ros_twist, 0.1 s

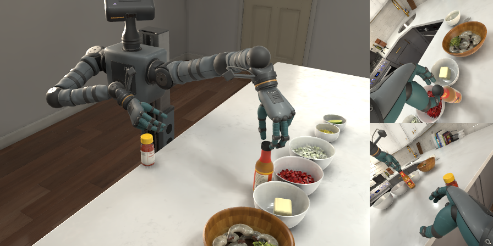R 235 283 90, -43 80 -42, 88 48 0, 70, tips 15 5 124, 24 89 125, 7 89 125, -10 40 66, -21 40 59. L 311 695 184, -2 -1 -100, -53 -85 2, 34, tips 16 -22 124, 24 -70 125, 7 -72 125, -10 -42 57, -22 -41 52. Camera 1147 967 684, -74 -48 -47, -54 84 0

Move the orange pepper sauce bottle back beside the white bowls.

right_twist: {linear: {x: 0.004, y: -0.008, z: 0.001}, angular: {x: 0.00, y: 0.00, z: 0.00}}
right_gripper: {position: 0.070}
right_thumb: {thumb_x: 0.000, thumb_y: 0.000, thumb_z: 0.000}
right_index: {index_x: 0.000, index_y: 0.000, index_z: 0.000}
right_middle: {middle_x: 0.000, middle_y: 0.000, middle_z: 0.000}
right_ring: {ring_x: 0.000, ring_y: 0.000, ring_z: 0.000}
right_little: {little_x: 0.000, little_y: 0.000, little_z: 0.000}
left_twist: {linear: {x: -0.048, y: -0.121, z: 0.135}, angular: {x: 0.00, y: 0.00, z: 0.00}}
left_gripper: {position: 0.063}
left_thumb: {thumb_x: -0.006, thumb_y: 0.058, thumb_z: 0.000}
left_index: {index_x: 0.000, index_y: -0.061, index_z: 0.000}
left_middle: {middle_x: 0.000, middle_y: -0.051, middle_z: 0.000}
left_ring: {ring_x: 0.000, ring_y: 0.001, ring_z: 0.023}
left_little: {little_x: 0.004, little_y: 0.004, little_z: 0.017}
